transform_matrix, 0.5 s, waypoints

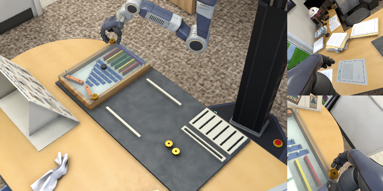R 228 -601 72, -1 1 -100, 30 -95 -1, 34, tips 15 22 124, 24 71 125, 7 72 126, -10 41 63, -21 39 57. L 371 334 413, 0 0 -100, -100 0 0, 96, tips 15 12 123, 21 -106 124, 4 -106 125, -13 -107 122, -28 -104 102. Base. Camera 1179 297 1189, -52 -40 -76, -58 82 -4
right matrix: 0.954 0.299 -0.010 0.228 0.299 -0.954 0.008 -0.601 -0.007 -0.011 -1.000 0.072; gripper: 0.034; thumb: 0.015 0.022 0.124; index: 0.024 0.071 0.125; middle: 0.007 0.072 0.126; ring: -0.010 0.041 0.063; little: -0.021 0.039 0.057
left matrix: 0.001 -1.000 -0.004 0.371 -1.000 -0.001 -0.002 0.334 0.002 0.004 -1.000 0.413; gripper: 0.096; thumb: 0.015 0.012 0.123; index: 0.021 -0.106 0.124; middle: 0.004 -0.106 0.125; ring: -0.013 -0.107 0.122; little: -0.028 -0.104 0.102
base: 0.000 0.000 0.000

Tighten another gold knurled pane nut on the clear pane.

right matrix: 0.181 0.983 -0.004 0.228 0.983 -0.181 0.002 -0.602 0.001 -0.004 -1.000 0.072; gripper: 0.035; index: 0.024 0.072 0.125; ring: -0.010 0.041 0.065; little: -0.021 0.039 0.060
left matrix: 0.001 -1.000 -0.004 0.371 -1.000 -0.001 -0.003 0.334 0.003 0.004 -1.000 0.413
